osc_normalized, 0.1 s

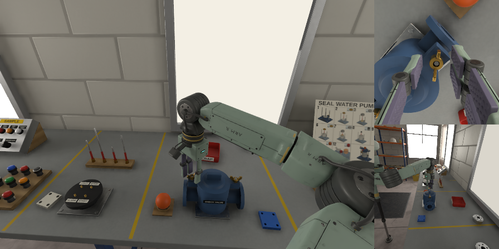R 675 16 941, 0 0 -100, 70 71 0, 37. Base. Camera 247 6 1367, 88 6 -48, 6 -100 0

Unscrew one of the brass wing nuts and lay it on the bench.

[0.000, 0.000, 0.000, 0.000, 0.000, 0.000, 0.76, 0.000, 0.000, 0.000]
